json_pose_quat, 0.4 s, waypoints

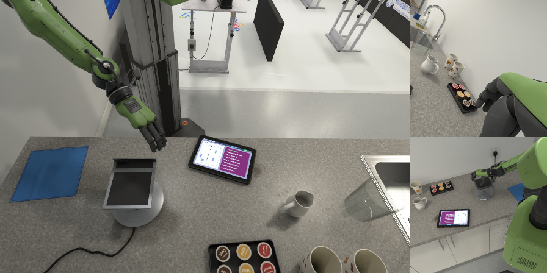R 498 -457 1156, 34 0 -94, 94 -3 34, 55, tips 15 12 124, 21 81 126, 4 83 125, -12 83 122. Camera 849 -652 1674, -39 47 -79, 73 68 5
{"arm": {"position": [0.498, -0.457, 1.156], "rotation": [0.121, 0.708, 0.685, 0.123], "gripper": 0.055, "thumb": [0.015, 0.012, 0.124], "index": [0.021, 0.081, 0.126], "middle": [0.004, 0.083, 0.125], "ring": [-0.012, 0.083, 0.122]}}

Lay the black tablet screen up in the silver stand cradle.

{"arm": {"position": [0.507, -0.408, 1.146], "rotation": [0.198, 0.719, 0.642, 0.180], "gripper": 0.044, "thumb": [0.015, 0.017, 0.124], "index": [0.021, 0.076, 0.126], "middle": [0.004, 0.076, 0.125], "ring": [-0.012, 0.077, 0.122]}}
